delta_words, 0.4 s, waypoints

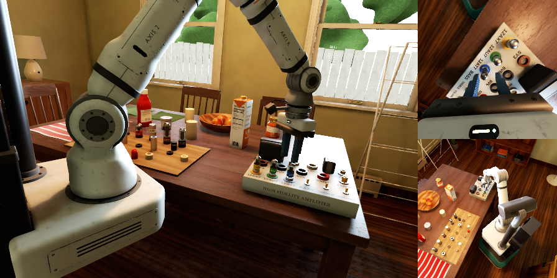R 258 271 681, 0 100 0, -36 0 93, 36. Base. Camera 400, 2 32 95, 100 -6 0

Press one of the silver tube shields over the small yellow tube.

R left 146 up 10 away 78 tipaway 0 open 6 B500500500
